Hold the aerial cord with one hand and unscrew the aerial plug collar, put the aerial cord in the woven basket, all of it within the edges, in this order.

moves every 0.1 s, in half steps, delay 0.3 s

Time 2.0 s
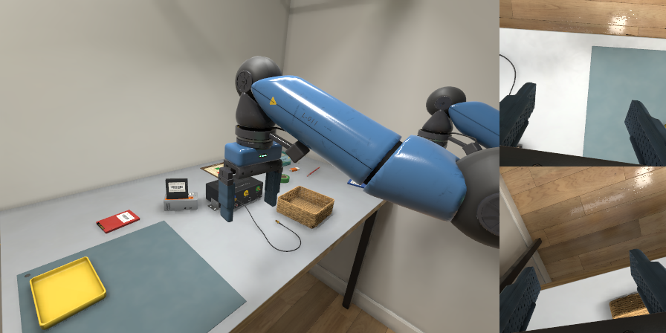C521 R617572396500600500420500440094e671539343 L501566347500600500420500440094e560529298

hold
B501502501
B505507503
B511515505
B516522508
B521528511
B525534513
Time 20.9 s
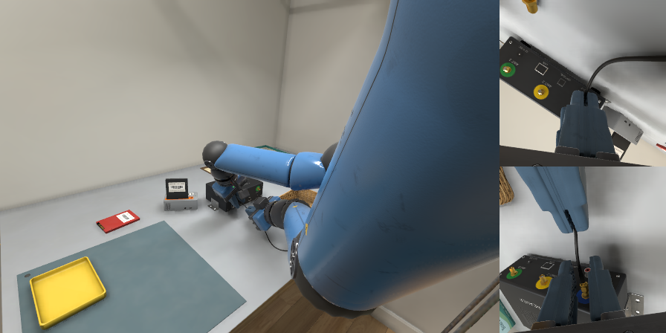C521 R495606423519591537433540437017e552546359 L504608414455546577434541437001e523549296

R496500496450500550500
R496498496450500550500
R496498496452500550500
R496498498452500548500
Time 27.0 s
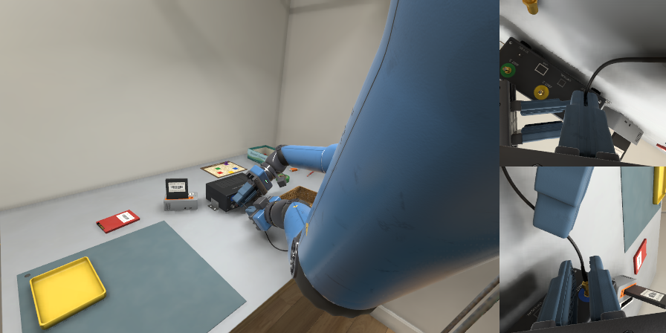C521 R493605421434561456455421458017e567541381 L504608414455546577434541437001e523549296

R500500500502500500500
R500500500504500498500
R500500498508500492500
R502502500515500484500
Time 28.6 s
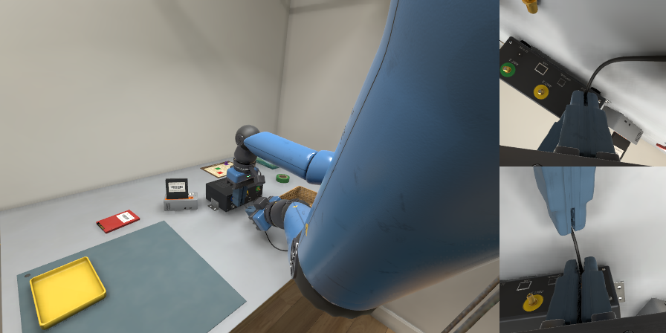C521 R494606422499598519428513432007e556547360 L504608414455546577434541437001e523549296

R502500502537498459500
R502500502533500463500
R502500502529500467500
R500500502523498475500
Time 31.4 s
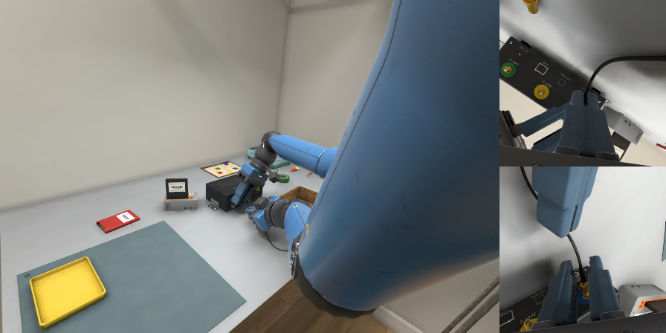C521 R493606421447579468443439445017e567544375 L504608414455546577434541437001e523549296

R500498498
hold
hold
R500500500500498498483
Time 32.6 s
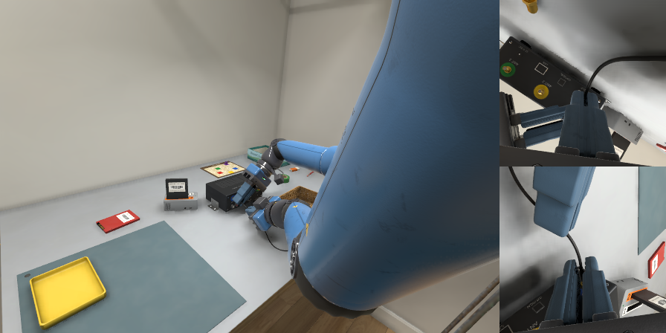C521 R493605421447579469443439445008e566546372 L504608413455546577434541437001e523549296

R504504502541500457500
R504502502539500457500
R504502502539500457500
R504502502539498457500
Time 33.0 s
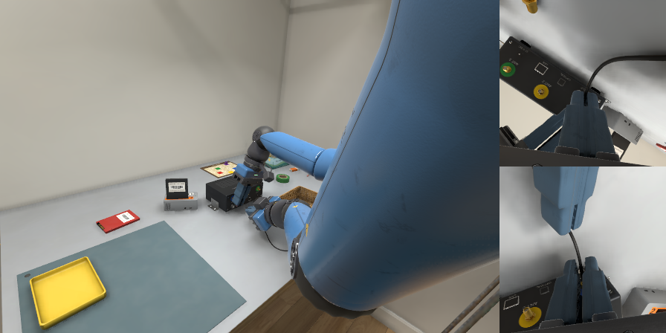C521 R494606422477597498429482432008e561548364 L504608413455546577434541437001e523549296

R504502502539498457500
R504500502541500455500
R504500502539500457500
R504500502535500461500
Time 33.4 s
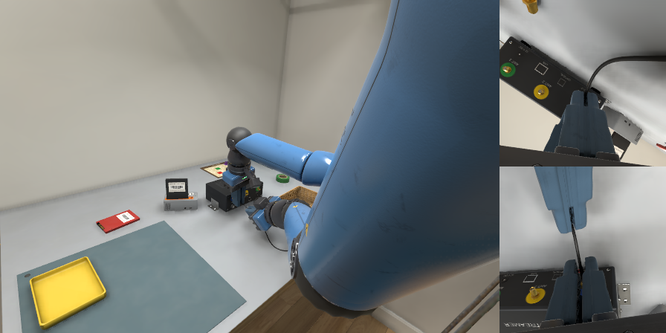C521 R495606423510595529430527434008e553546359 L504608414455546577434541437001e523549296

R504500500533500463500
R502500500527498469500
R500500500521498477500
R502500500513500484500
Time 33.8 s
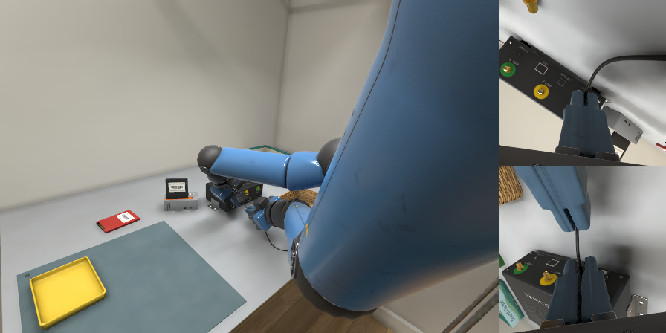C521 R495605423538574555445566449007e540539357 L504608413455546577434541437001e523549296

R500500498504500492500
R500502498
hold
hold
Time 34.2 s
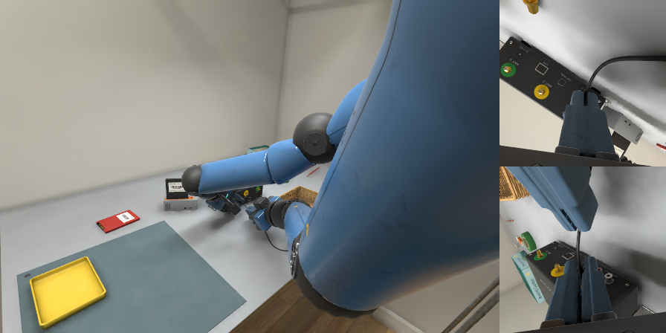C521 R495605423548558565457581459007e530528358 L504608414455546577434541437001e523549296

R500502498496500502510
R500502498494500506500
R500504498488500514500
R500504498479500521500
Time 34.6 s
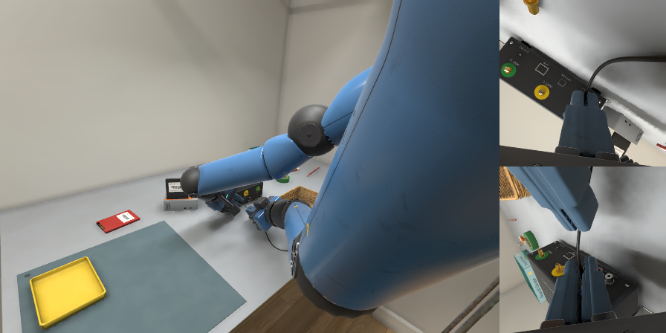C521 R495605423548558565457581459007e530529358 L504608414455546577434541437001e523549296

R500502498469500531500
R500502498463500539500
R498502498457500545500
R498502498454500547500
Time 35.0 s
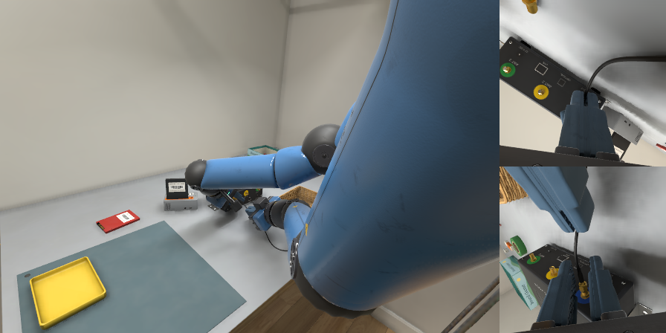C521 R495606423540572557447569450017e542540357 L504608414455546577434541437001e523549296

R496502498452500548500
R496502496452500550500
R496500496452500550500
R496500496452500550500
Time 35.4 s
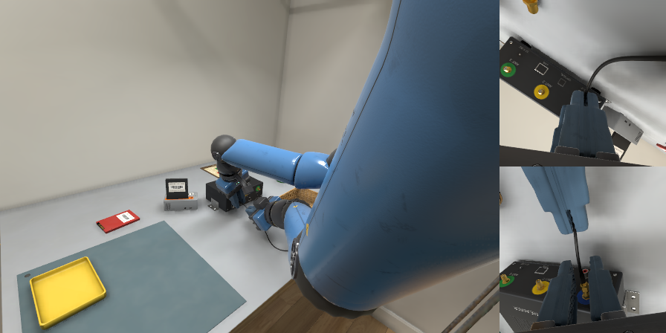C521 R495606422510595529431528434017e555547360 L504608414455546577434541437001e523549296

R494498498450500550500
R496500498450500550500
R496498498452500550500
R498498496452500548500
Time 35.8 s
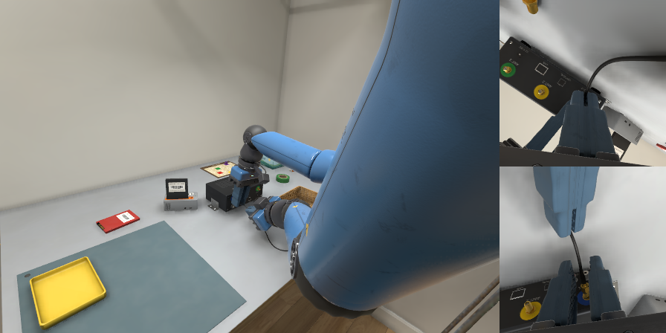C521 R494606421472596493430475433017e563547367 L504608414455546577434541437001e523549296

R498494498461500541500
R498494500473502529500
R500496500485502516500
hold
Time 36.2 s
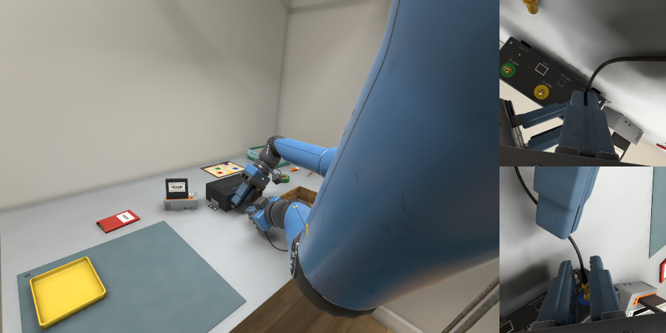C521 R493606421441571462448430450017e567543377 L504608414455546577434541437001e523549296

R500500498498500500500
hold
R500500500
R500500500500500500483
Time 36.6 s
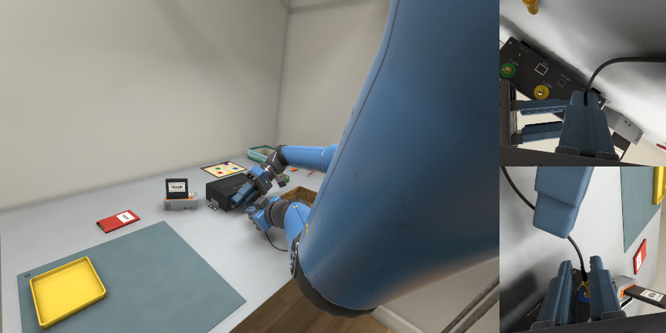C521 R493605421434561456456421458017e567541381 L504608414455546577434541437001e523549296

R500500500502500498500
hold
R500500500508500492500
R500500500515500484500
R502504500525500473500
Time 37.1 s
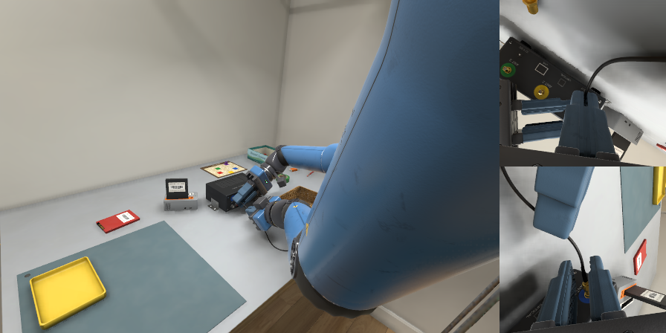C521 R493605421434561457455422457017e567541380 L504608414455546577434541437001e523549296

R502504502535500463500
R504504502539500457500
R504504502541500457500
R504504502541498457500
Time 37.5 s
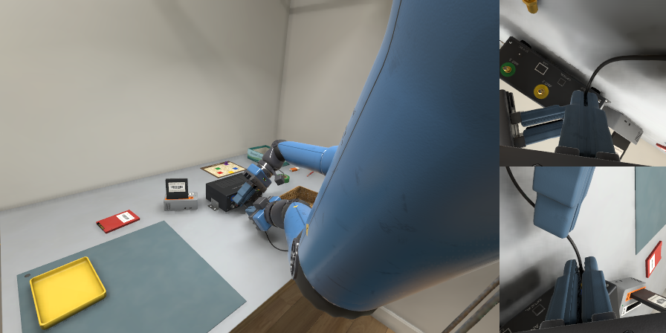C521 R493605421445577467444437447007e566546372 L504608413455546577434541437001e523549296

R504502502539498457500
R504502502539500457500
R504502502539500459500
R506502502539498457500
